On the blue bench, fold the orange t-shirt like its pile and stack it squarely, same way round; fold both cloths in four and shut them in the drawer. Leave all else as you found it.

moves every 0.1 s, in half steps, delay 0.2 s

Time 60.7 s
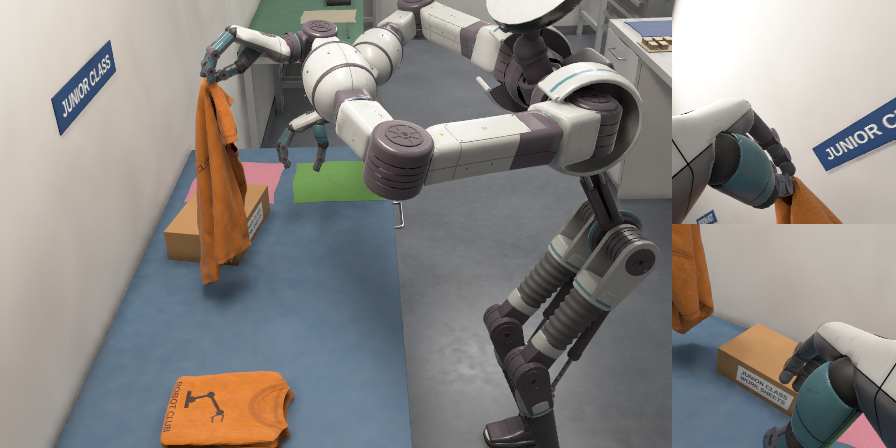C529 R472713715486594470401487504060t521518653i530598654m506598655e560645831 L432621641427557462550582526000t523448653i531430654m506439654e526639563

R515502454457520475500
R516498452454522471500
R517494450452522468500
R517492450449524464500e493508496
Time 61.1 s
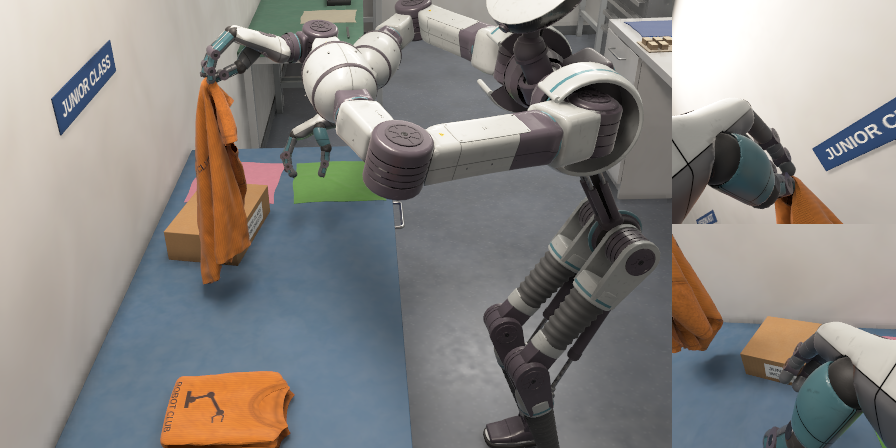C529 R476713704496583444402507519060t521518653i530598654m506598655e559647830 L432621641427557462550582526000t523448653i531430654m506439654e526639563

R516488449447528463500e491508495
R512486452447530459500
R511484454446530453500
R507480456445532450500
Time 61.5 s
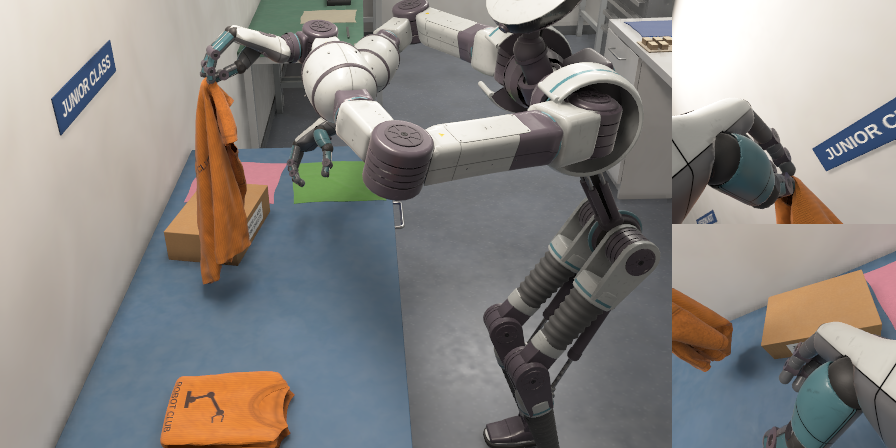C529 R480710691500557418413541528060t521518653i530598654m506598655e557649829 L432621641427557462550582526000t523448653i531430654m506439654e526639563

R505480460444532448500
R504478463445534446500
R500478466445534441500
R498480470445534437500
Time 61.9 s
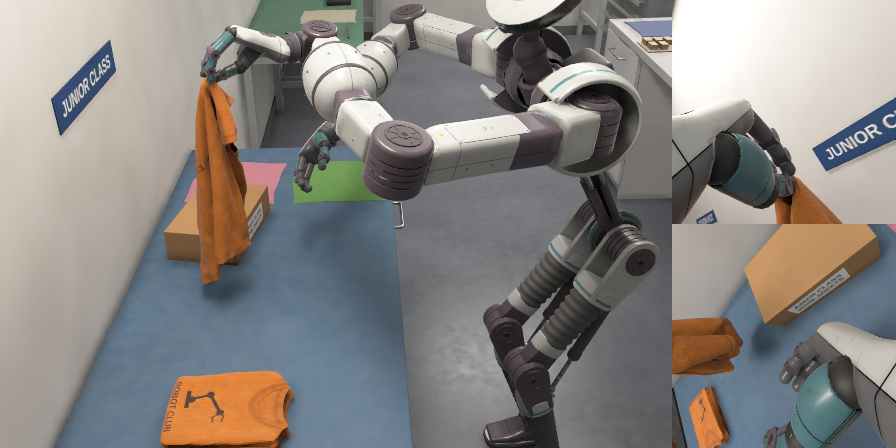C529 R480703681490515402447583518060t521518653i530598654m506598655e555654827 L432621641427557462550582526000t523448653i531430654m506439654e526639563

R493482474444534434500
R492482477444534434500
R489484483445532433500e494516494
R488486485447530429500
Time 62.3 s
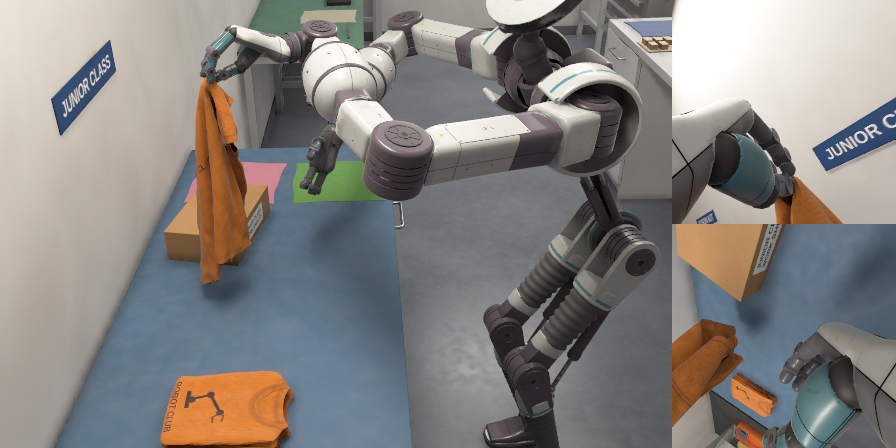C529 R479698675469488406487599492060t521518653i530598654m506598655e553658826 L432621641427557462550582526000t523448653i531430654m506439654e526639563

R487488486446530426500
R488492489446528426500
R486494493447526429500e498528495
R488496493448526427500e498528495
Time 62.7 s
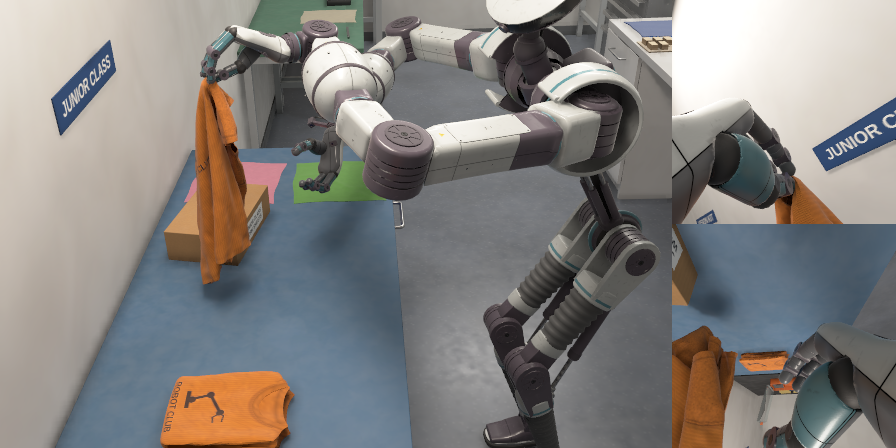C529 R475695673439478424530583452060t521518653i530598654m506598655e552662825 L432621641427557462550582526000t523448653i531430654m506439654e526639563

R488498493448524427500
R488498493449522430500
R487500495450520433500
R488500496450518433500e503534495
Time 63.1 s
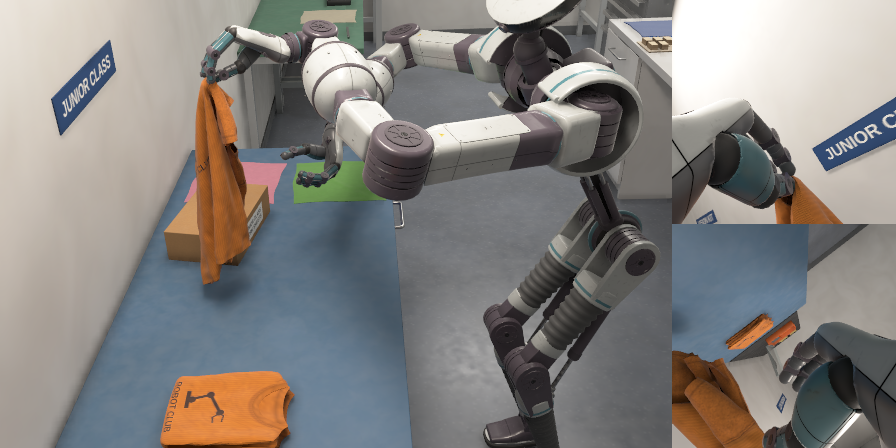C529 R470695673417492444550535421060t521518653i530598654m506598655e551667824 L432621641427557462550582526000t523448653i531430654m506439654e526639563

R489502499451518435500
R488500501451516438500
R487502502452514441500e505532496
R486504504455514444500
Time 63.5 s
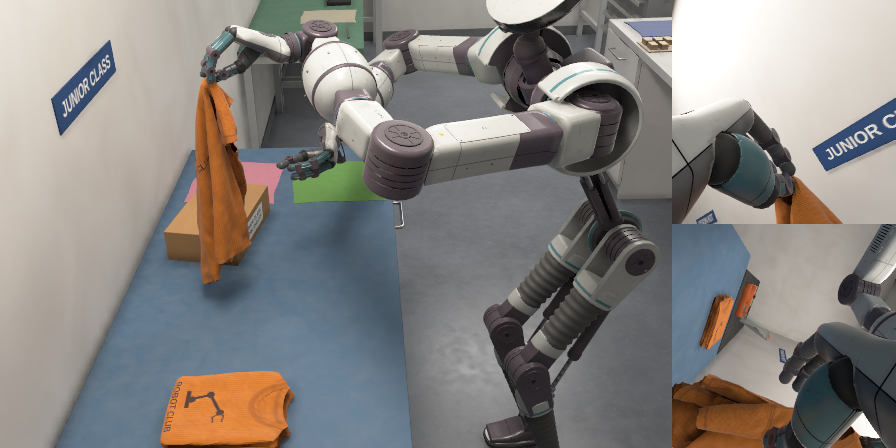C529 R467696673412519456539473412060t521518653i530598654m506598655e551673823 L432621641427557462550582526000t523448653i531430654m506439654e526639563

R486500504456514450500
R486502504457514452500e503524495
R486502504460512456500e502520496
R487500507462510460500e504518497
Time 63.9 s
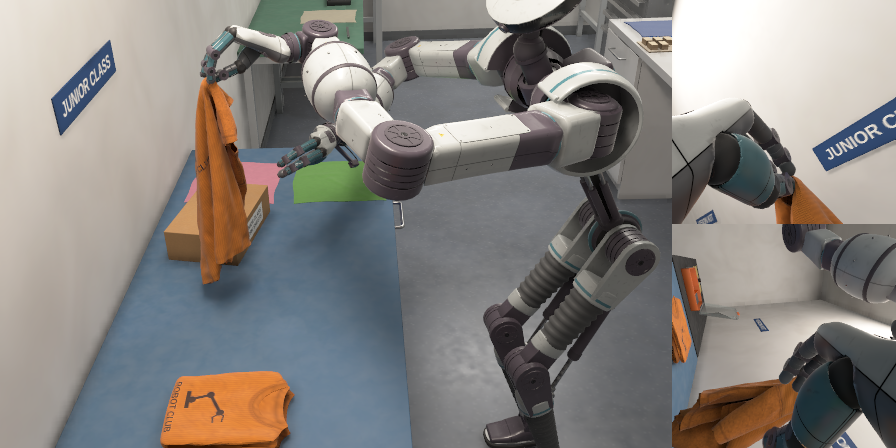C529 R464698674420538455512435425060t521518653i530598654m506598655e552678822 L432621641427557462550582526000t523448653i531430654m506439654e526639563

R487502507465510463500e504518497
R489502508468510467500e504516497
R490502506470508471500e502514496
R492504507474508473500
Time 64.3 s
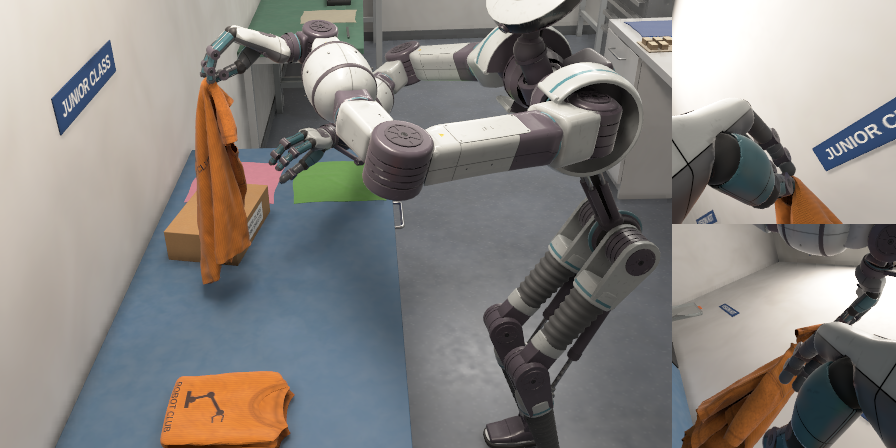C529 R462698675428547449486418444060t521518653i530598654m506598655e552681821 L432621641427557462550582526000t523448653i531430654m506439654e526639563

R490502506478508477500
R492502507483506482500
R494502506484504487500
R495500504488504489500
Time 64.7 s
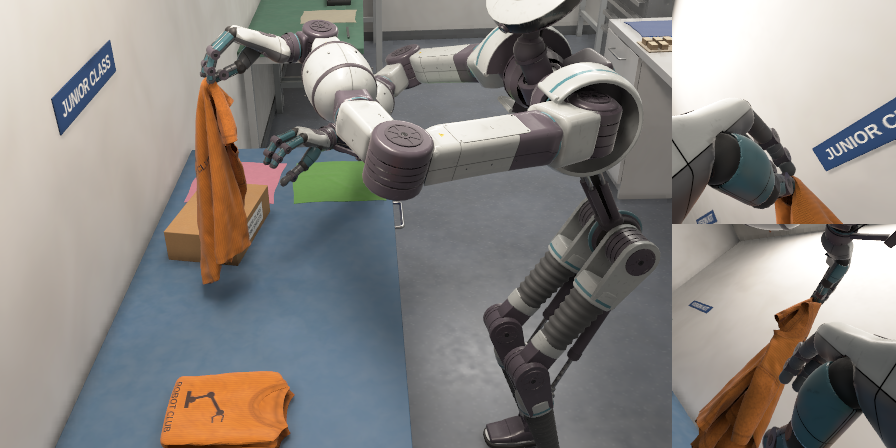C529 R460699677434550444470414459060t521518653i530598654m506598655e553683821 L432621641427557462550582526000t523448653i531430654m506439654e526639563

R496500503492504494500
hold
hold
R500500500500500500500
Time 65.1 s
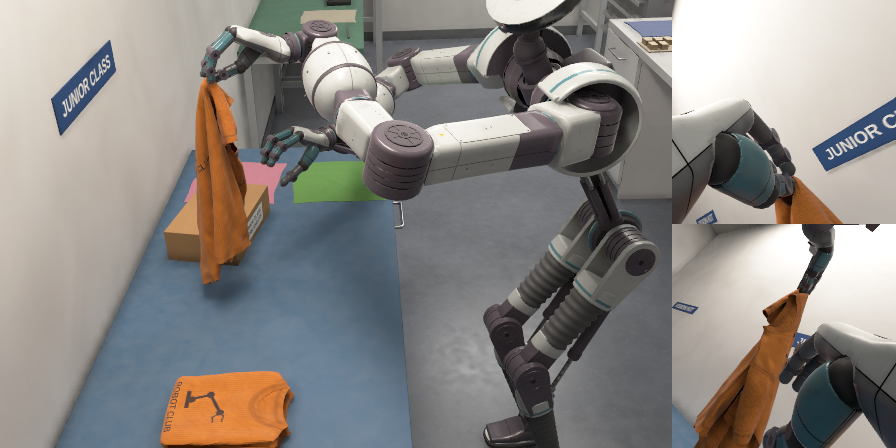C529 R459699677436550442463413466060t521518653i530598654m506598655e553685821 L432621641427557462550582526000t523448653i531430654m506439654e526639563

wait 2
R500498496496504500500t500499500i500501500m500501500
R502496492489508499500t500498500i500502500m500502500e494514490
R505496487482512500500e492526485
R504494484478514499500
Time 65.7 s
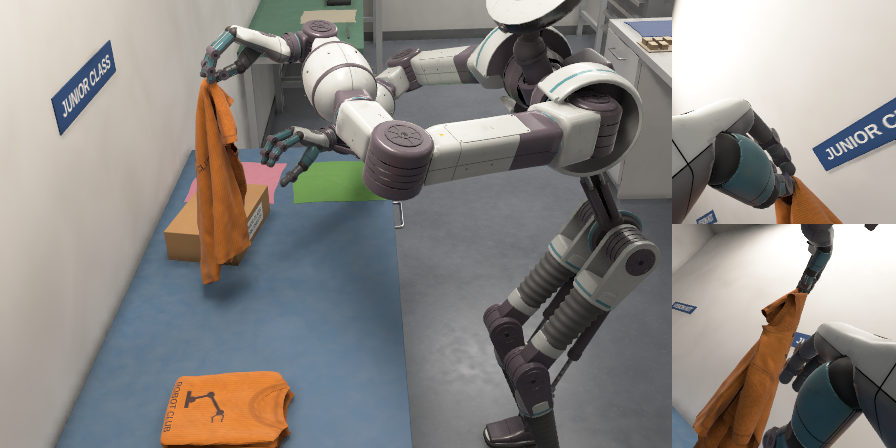C529 R459699677435549442462413469061t521517653i530598654m506599655e553687820 L432621641427557462550582526000t523448653i531430654m506439654e526639563

R505494482475518500500
R503492481475518500500
R504494480475518500500
R504494480475518500500
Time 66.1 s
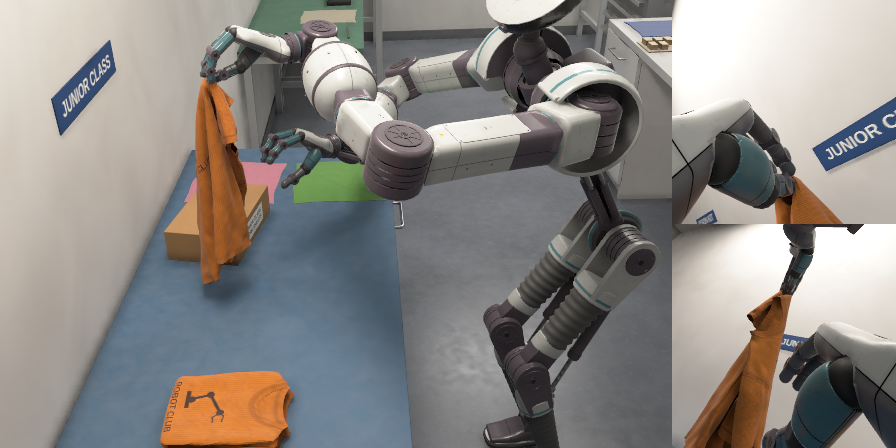C529 R460697674430541442460410485064t521516653i530600654m506600655e552693816 L432621641427557462550582526000t523448653i531430654m506439654e526639563

R504494480475518500500e484554453
R504494480475518500500e483554450
R505494478475518500500e486556445
R505494478475520500500e486560441
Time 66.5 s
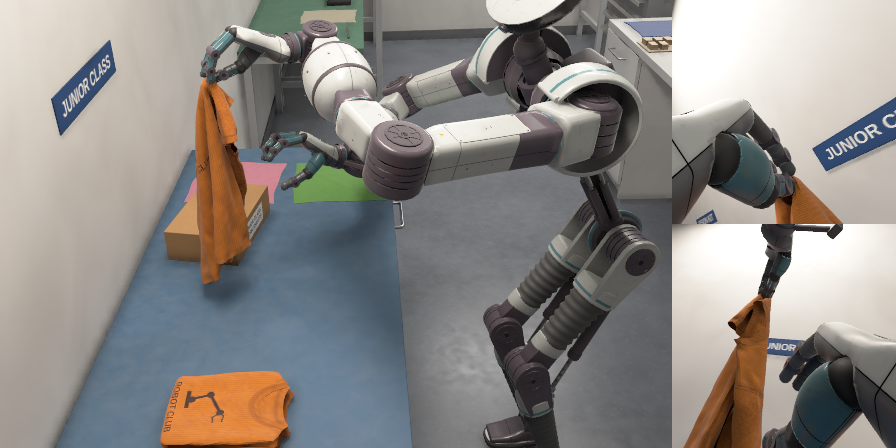C529 R460695670423531444459409507064t521516653i530600654m506600655e549704808 L432621641427557462550582526000t523448653i531430654m506439654e526639563

R502494479475520500500e486558436
R502496479475518500500
R501492478475518500500
R503494477475518500500
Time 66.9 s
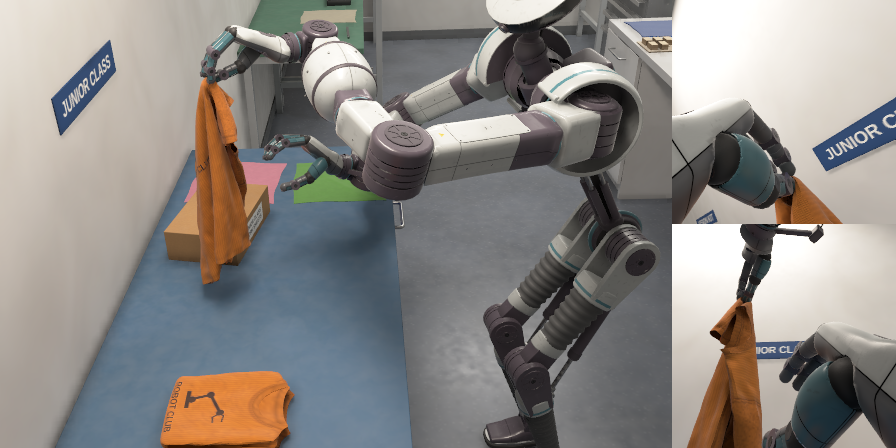C529 R461693666416521450461413529064t521516653i530600654m506600655e546716796 L432621641427557462551582526000t523448653i531430654m506439654e526639563

R503494477475518500500
R503494477475520500500e491550418
R501494476475520500500e490544416
R501494476475518500500
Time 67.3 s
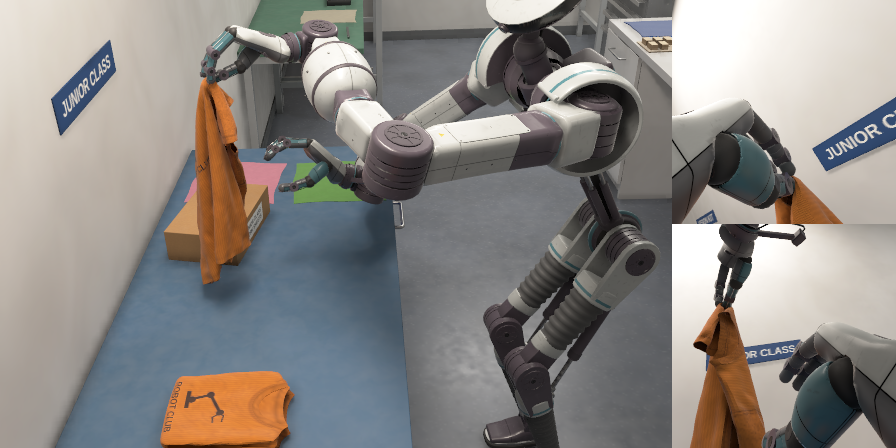C529 R461692662410512458466420549064t521516653i530600654m506600655e545727782 L432621641427557462550582526000t523448653i531430654m506439654e526639563

R500494475476518499500
R501492476476518499500
R501492476475518500500
R501494476473518499500e498526410
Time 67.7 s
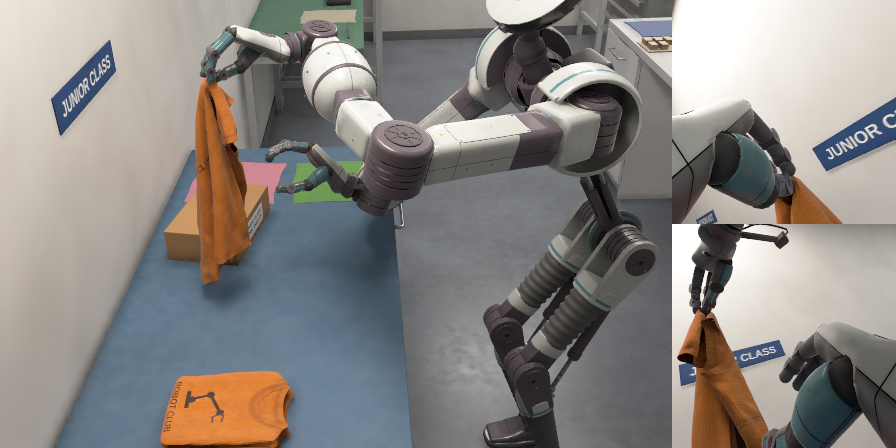C529 R461690658405506468473431567064t521516653i530600654m506600655e543736765 L432621641427557462550582526000t523448653i531430654m506439654e526639563

R500494475473518499500e496520410
R497492476476518499500
R491494475478520499500
R485492474478522499500
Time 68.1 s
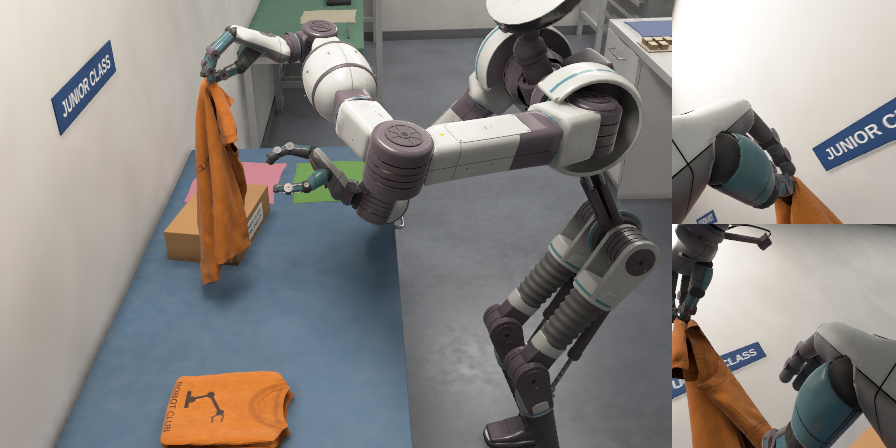C529 R461688654402501480483445582064t521516653i530600654m506600655e543742746 L432621641427557462550582526000t523448653i531430654m506439654e526639563

R474494473480520499500
R468494474483516498500e487490423
R469496481488512498500e485486442
R477496488491508500500
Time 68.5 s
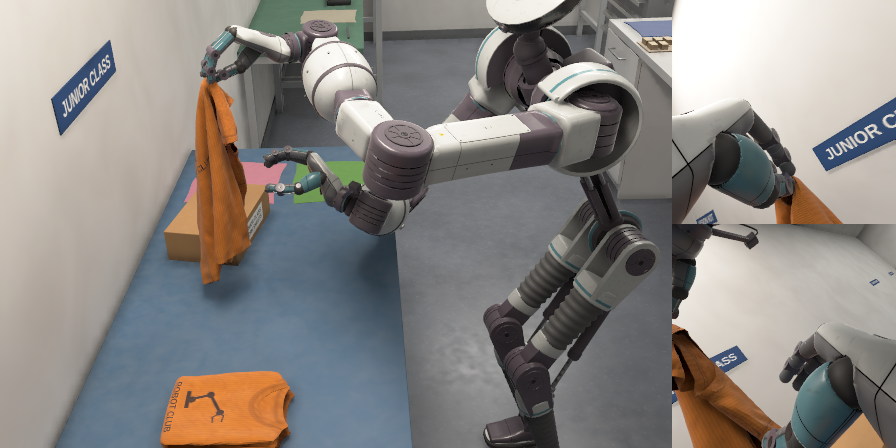C529 R457687648400500496496461592064t521516653i530600654m506600655e541743723 L432621641427557462550582526000t523448653i531430654m506439654e526639563

R489498494496506500500
R498498499498502499500
hold
hold
